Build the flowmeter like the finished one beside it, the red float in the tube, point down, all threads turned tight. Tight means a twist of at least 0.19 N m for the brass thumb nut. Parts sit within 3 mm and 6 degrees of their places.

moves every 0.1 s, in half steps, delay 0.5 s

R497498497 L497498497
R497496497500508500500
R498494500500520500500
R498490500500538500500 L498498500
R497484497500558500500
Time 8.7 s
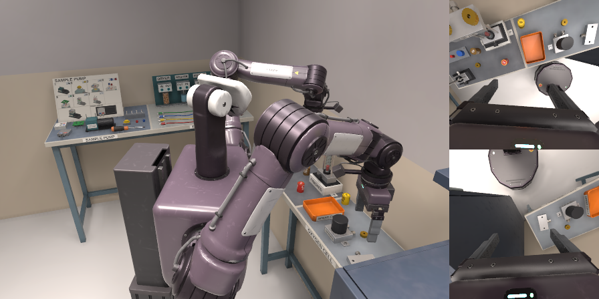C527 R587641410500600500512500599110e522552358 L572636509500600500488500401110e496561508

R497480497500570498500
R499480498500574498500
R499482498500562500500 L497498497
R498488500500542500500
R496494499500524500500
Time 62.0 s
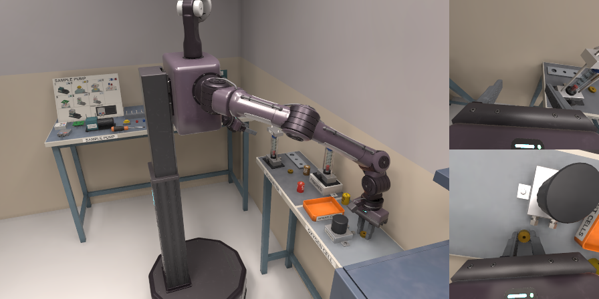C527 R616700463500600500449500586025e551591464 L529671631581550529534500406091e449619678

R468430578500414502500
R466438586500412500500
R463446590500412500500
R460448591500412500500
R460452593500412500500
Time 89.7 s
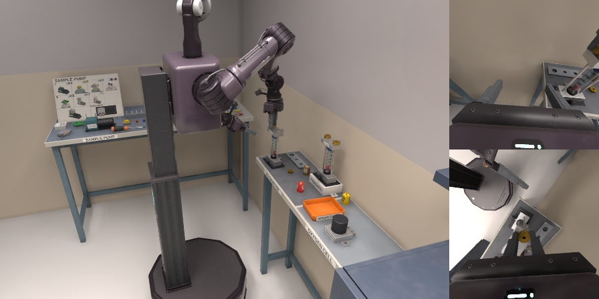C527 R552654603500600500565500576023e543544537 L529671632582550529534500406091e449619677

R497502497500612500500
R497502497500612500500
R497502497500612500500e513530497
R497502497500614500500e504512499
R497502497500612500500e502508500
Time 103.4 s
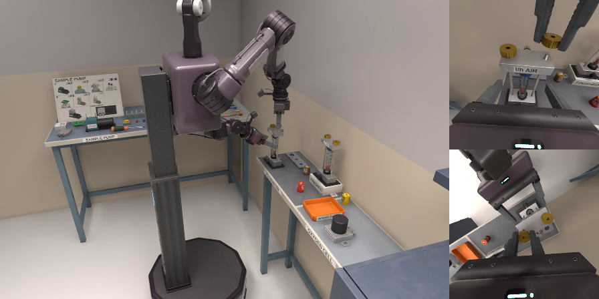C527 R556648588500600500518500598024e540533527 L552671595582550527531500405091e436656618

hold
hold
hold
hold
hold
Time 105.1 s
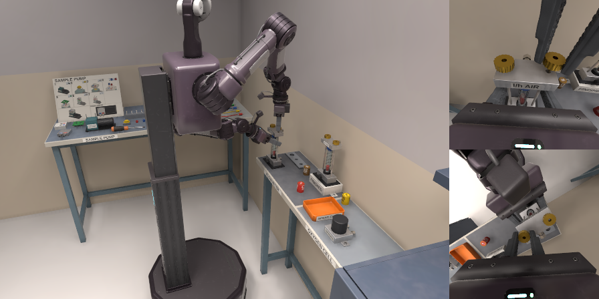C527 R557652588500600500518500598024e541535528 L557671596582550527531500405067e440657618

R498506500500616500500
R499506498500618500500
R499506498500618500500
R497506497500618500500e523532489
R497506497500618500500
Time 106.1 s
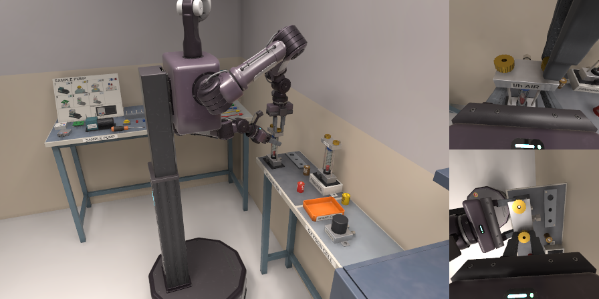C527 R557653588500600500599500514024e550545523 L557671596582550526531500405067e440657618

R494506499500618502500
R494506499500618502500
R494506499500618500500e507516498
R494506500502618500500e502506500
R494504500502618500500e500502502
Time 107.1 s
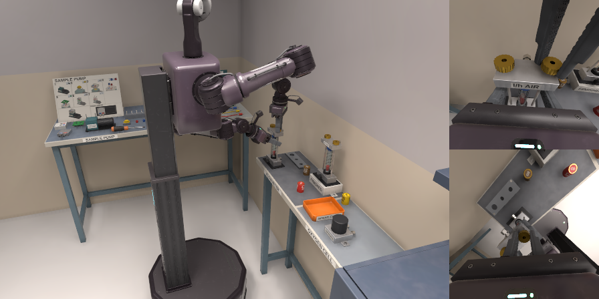C527 R557653588500600500451500413024e558559518 L557671596582550526531500405067e440656618

R496504501500618500508e499500504
R498504501502610500500
R498504501502568500500
R498500500500514500500e500498502
R498496500500452500500
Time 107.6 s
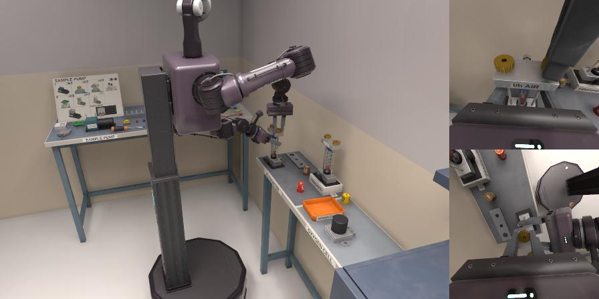C527 R557653588500600500400500504024e558559518 L557671596582550526531500405067e440657618

R496496499500406500500
R496498499500390500500
R499500498500386500500
R498500500500386500500
R498498500500384500500
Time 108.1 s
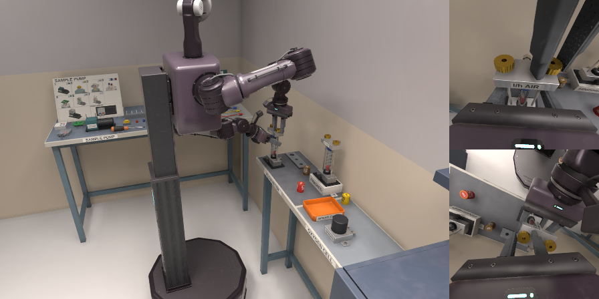C527 R557654588500600500428500569032e558560518 L557671596582550526531500405067e440657618

R498498500500386500500e482468512
R498498500500386500500
R498498500500384500500
R498498500500386500500e480470514
R499498498500386500500
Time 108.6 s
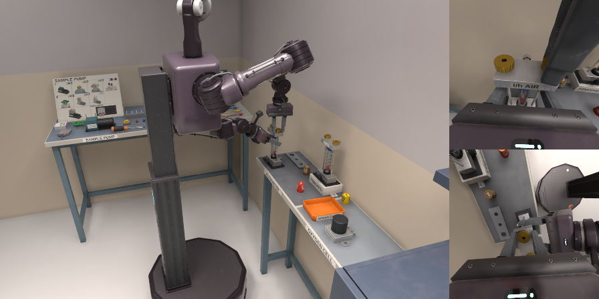C527 R557654588500600500403500477032e556554520 L557671596582550526531500405067e440657618

R497500497500386500500
R498500500502386500500e475472516
R498498500502386500500
R498498500500386500500e482482512
R498498500500386500500e497498505
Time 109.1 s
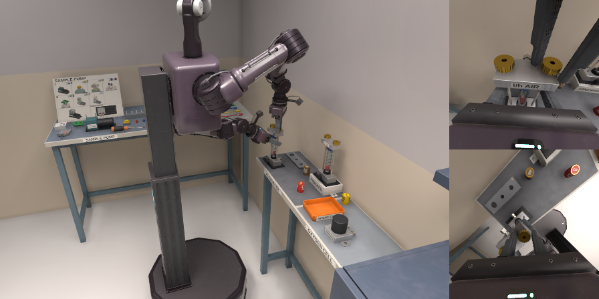C527 R557654588500600500475500403032e551546523 L557671596582550526531500405067e440657618

R500498498500386500500e504504499
R499500498500386500500e504504499
R498500500500384500500e500500502
R498500500500384500500e500500502
R498498500500386500500e502502499
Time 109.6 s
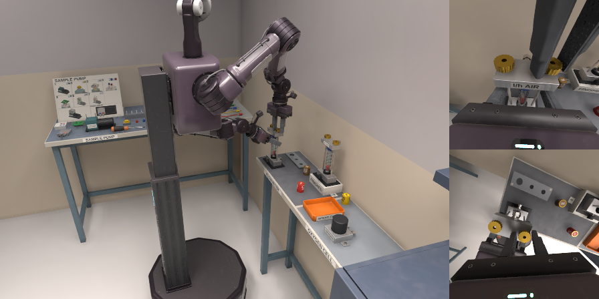C527 R556654588500600500575500434032e544539527 L557671596582550526531500405067e440657618

R496498499500386500500e500500500
R498498500500386500500e498498501
R499500498500386500500
R498500500500386500500
R498498500500392500489
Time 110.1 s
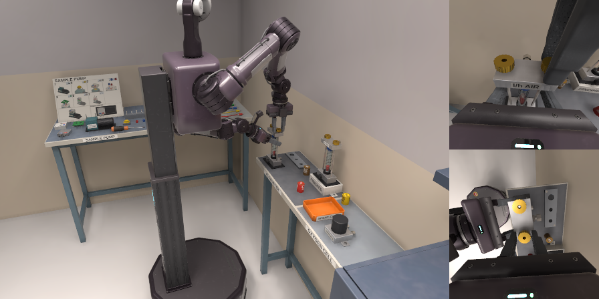C527 R557654588500600500593500536032e544539527 L557671596582550526531500405067e440656618

R498498500500432500500
R498498500500476500500
hold
hold
hold
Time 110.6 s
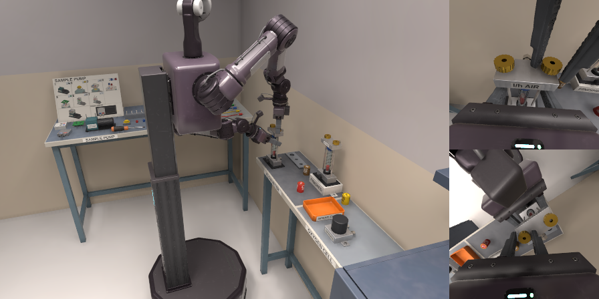C527 R557654588500600500511500599032e542536529 L557671596582550526531500405067e440657618

hold
R498498500500500500495
hold
hold
hold
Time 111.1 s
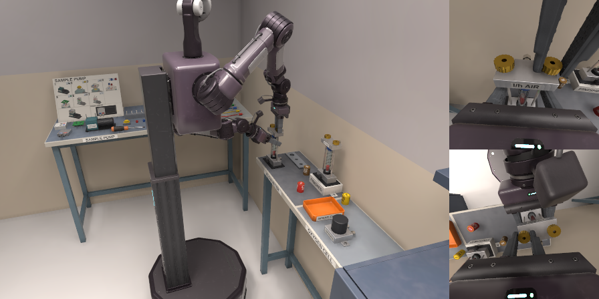C527 R557654588500600500481500598025e539534530 L557671596582550526531500405067e440657618

hold
R496498501
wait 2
R496498501502548500500
R496498501502598500500
R498500500500614500500
R498500500500616500500
R498498500500616500500
R498498500502616500500
R496498499502616500500e522528487
R496498499500614500500
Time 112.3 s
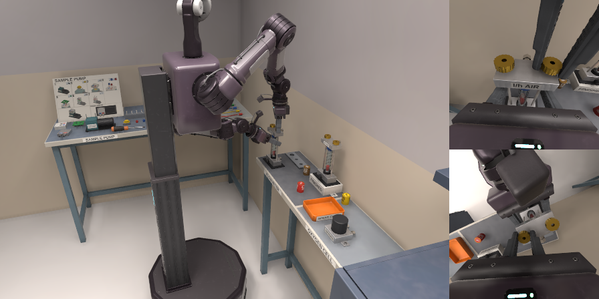C527 R556654588500600500516500599024e542537529 L557671596582550526531500405067e440657618

R496498499500614500500
R496498499500614500500 L498498500500500500500
R496498499500616500500
R494498499500616500500
R494498499500614500500e514528493
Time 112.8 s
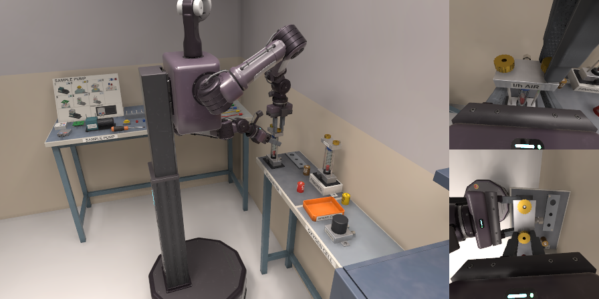C527 R557654588500600500595500530024e550544524 L557671596582550526531500405067e440657618

R494498499500614500500
R494498500500616500500
R494498500500616500500e511528497
R494500500502614500500e502506499
R494500500502614500500
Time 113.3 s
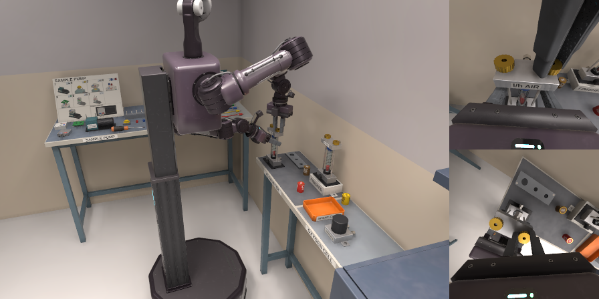C527 R557654588500600500570500429023e555553520 L557671596583550526530500405067e440657618

R493498502502614500500e500500502
R495498503502614500500e499500504
R495498503500614500500e499498504
R495498503502614500500e500502502
R495498503502614500500e500500502
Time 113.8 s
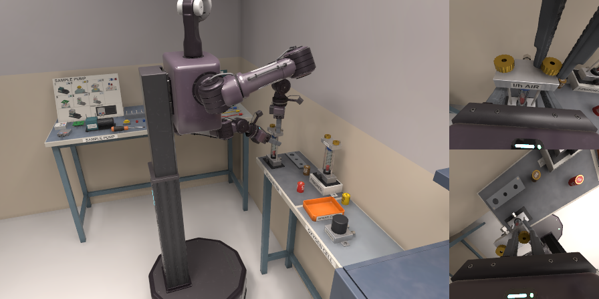C527 R557654588500600500469500405023e558559519 L557671596583550526530500405067e440656618

R495498503502616500510e502506500
R495498503500616500508e499498504
R497498503500606500500
R497498503502564500500e502506500
R498498501502514500500
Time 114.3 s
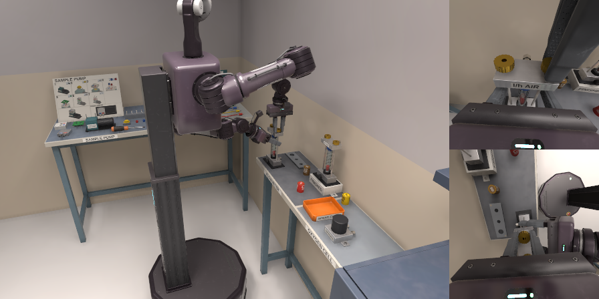C527 R557654588500600500401500484023e558559519 L557671597582550526531500405067e440656618

R497498497500456500500
R497498497500412500500
R498498500500394498500e488472507
R498500500500392498500
R499498498500392500500
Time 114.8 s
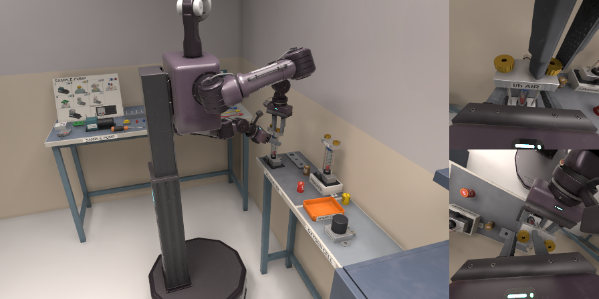C527 R556654589500600500429500570033e558560519 L557671596582550526530500405067e440656618

R499498498500392500500
R499500498500390500500 L499498498
R498498500500390500500
R498498500500392500500
R499500498500392500500e480470515
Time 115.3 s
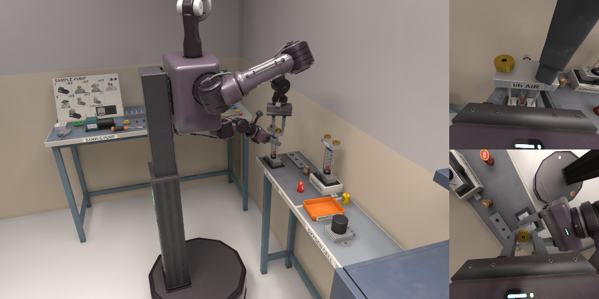C527 R556654589500600500400500503031e556555520 L557671596582550526531500405067e440657618

R499498498500392500500
R498498500500392500500
R499498498500392500500
R497498497500392500500e475472516
R499498498502392500500
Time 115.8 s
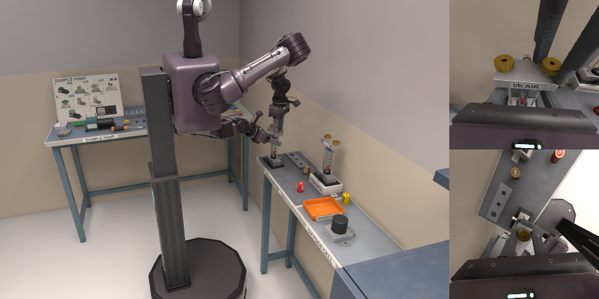C527 R556654589500600500446500416031e553549522 L557671596582550526531500405067e440657618

R498498500502392500500e485484511
R499498498500392500500e495496505
R499500498500392500500e500502502
R499500498500392500500e500502502
R499498498500392500500e501500502
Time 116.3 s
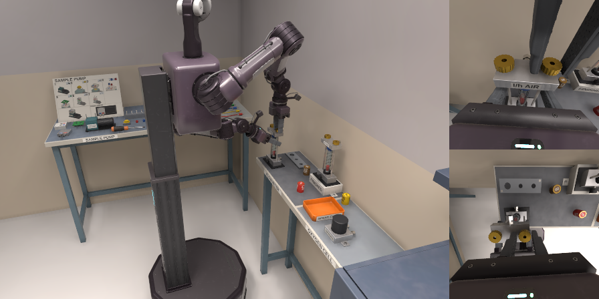C527 R556654588500600499545499411031e546541526 L557671596582550526531500405067e440657618

R498498500500392500500e501500502
R498498500502390500500e500500502
R499500498500390500500e500502500
R499498498500392500500e504506499
R498498500500392500500
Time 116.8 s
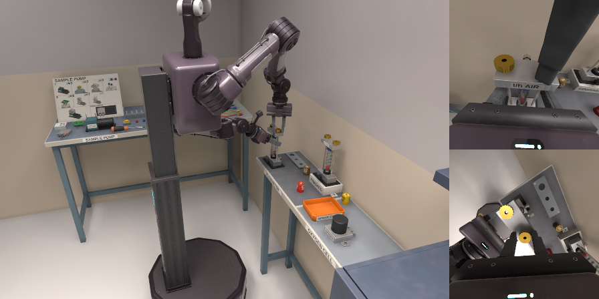C527 R556654588500600499600500493031e544539527 L557671596582550526531500405067e440657618

R498498500500392500500
R498498500500392500500
R499500498500400500489
R499500498500436500500
R499498498500476500500
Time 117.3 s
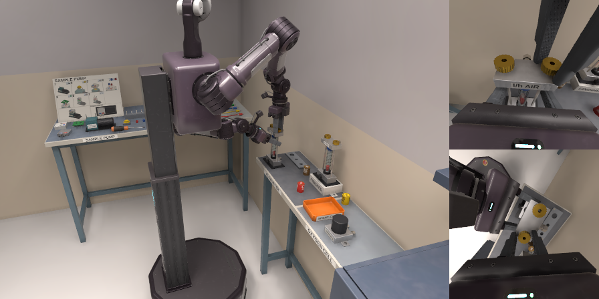C527 R556654588500600500557500582031e544538527 L557671596582550526531500405067e440657618

hold
hold
hold
hold
R498498501502500500495
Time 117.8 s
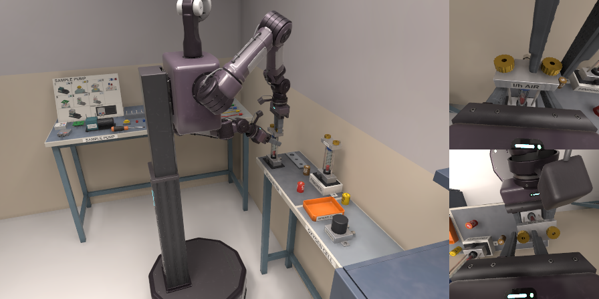C527 R556654589500600500472500596031e538534531 L557671596582550526531500405067e440657618

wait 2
R498498501500546500500
R498498501500594500500
R496500501502610500500
R496500499502610500500
R496500501502610500500
R496498501500612498500
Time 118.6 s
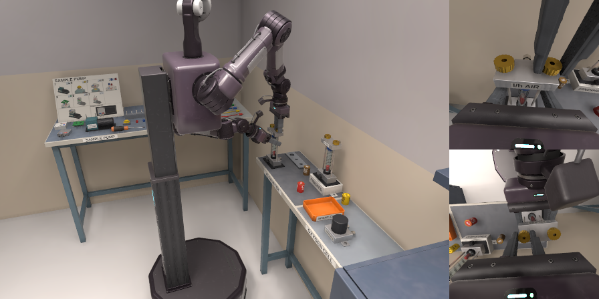C527 R557654588500600500474500597024e538534531 L557671596582550526531500405067e440657618

R496498501500612498500
R496498501502610500500
R498500501502610500500
R498498501502610500500e519528488
R496498501502610499500
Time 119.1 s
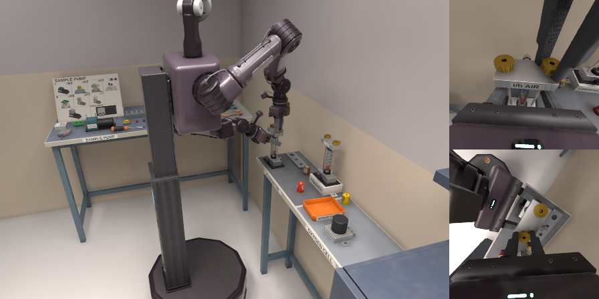C527 R557654588500600499569500573023e546540526 L557671596582550526530500405067e440657618

R496498501500610498500
R496498501500612500500
R496500499502612500500
R496498499502610500500e512528493
R496498501500610500500
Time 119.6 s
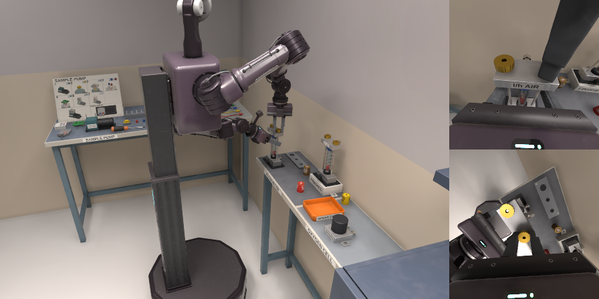C527 R557654588500600499598500478023e552548523 L557671596582550526530500405067e440656618

R496498501500610500500
R496498501500610500500e507514498
R496498501500612500500e502504500
R496498501500612500500e500500502
R496498501500610500500e500502502
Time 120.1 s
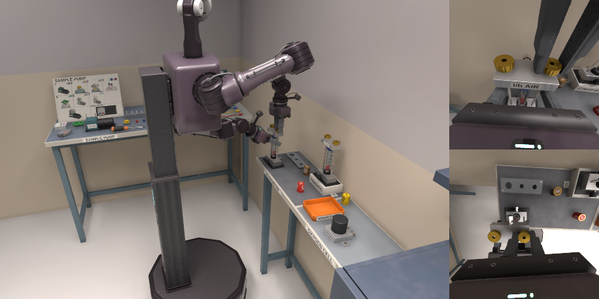C527 R557654588500600500530500405023e556556520 L557671596582550526530500405067e440657618

R495498503500610500500e500498502
R495498503500610500500e500498502
R495498503500610500500e502506500
R496498501500610500500e502506500
R496498501502612500510e502506500
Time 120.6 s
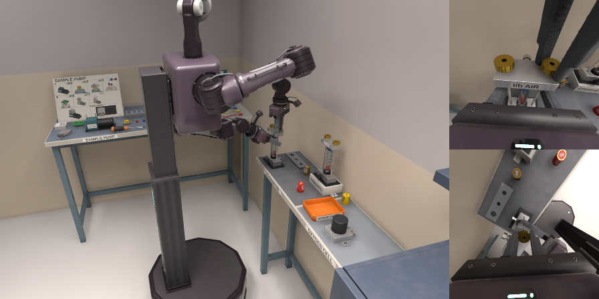C527 R557654588500600500433500426023e558559519 L557671596582550526530500405067e440657618

R496498501500610500508e500498502
R496498501500602500500
R498498501500564500500
R500500498500514500500
R499500498500456500500e493482504
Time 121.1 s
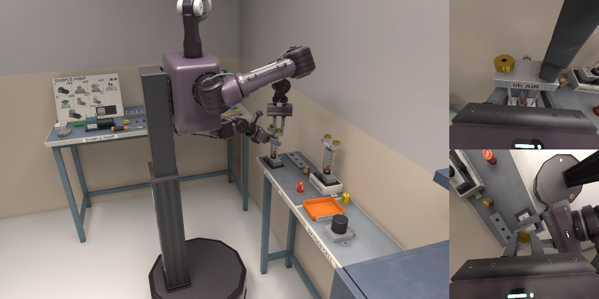C527 R557654588500600500402500520023e558559519 L557671596582550526530500405067e440657618

R496498499500412500500
R498496500500394500500
R499498498500390500500
R499500498500390500500
R498500500500392500500
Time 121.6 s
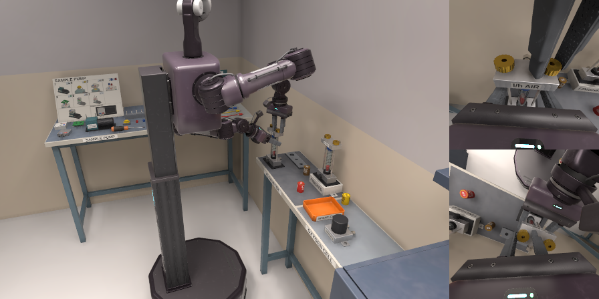C527 R556654588500600500425500566031e559561519 L557671596582550526530500405067e440656618

R498498500502392500500
R499498498502392500500
R499498498500392500500e482470512
R498498500500390498500
R498498500500392498500
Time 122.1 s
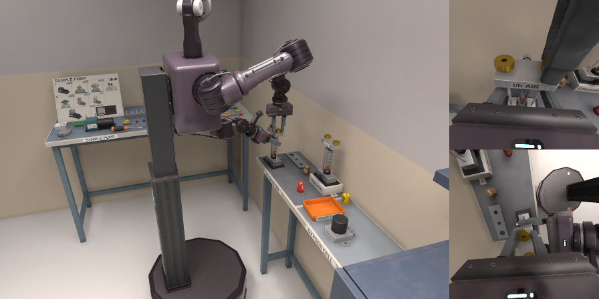C527 R556654588500600500404500472031e556554520 L557671596582550526530500405067e440657618

R498500500500392500500e478472515
R498498500500392500500
R499498498500392500500
R499498498500392500500
R498498500500392500500
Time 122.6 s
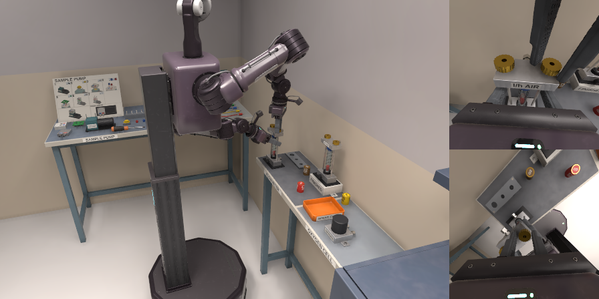C527 R556654588500600500475500403031e552547523 L557671596582550526530500405067e440657618

R498498500500390500500e494492507
R498500500500392500500e504502501
R499500498500392500500e502502500
R499500498500392500500e500502500
R498498500500392500500e500502500
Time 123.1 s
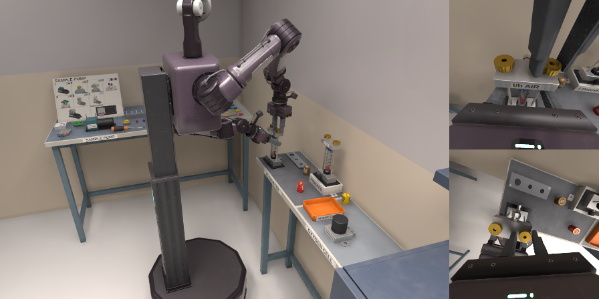C527 R556654588500600500570500429031e545540527 L557671596582550526530500405067e440657618

R498498500500392500500e500500502
R498498500500390500500e500500502
R499498498500390500500e500500502
R499500498500392500500e495496505
R498500500500392500500
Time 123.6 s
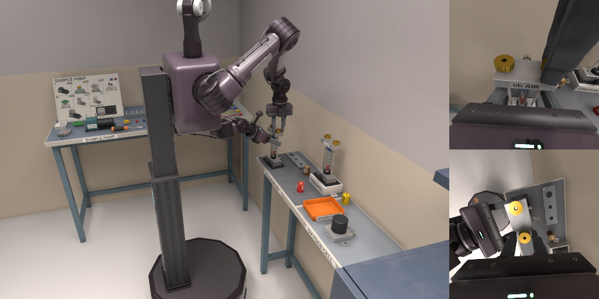C527 R556654588500600500597500524031e544539527 L557671596582550526530500405067e440657618

R498498500500390500500
R498498500500398500489
R498498500500436500500
R499498498500478500500
hold
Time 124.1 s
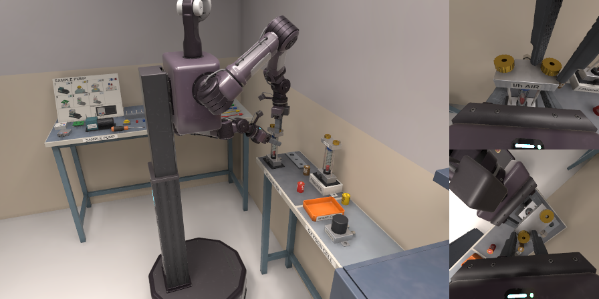C527 R556654588500600500528500596031e543538528 L557671596582550526530500405067e440657618

R498498500500500500500
hold
hold
hold
hold
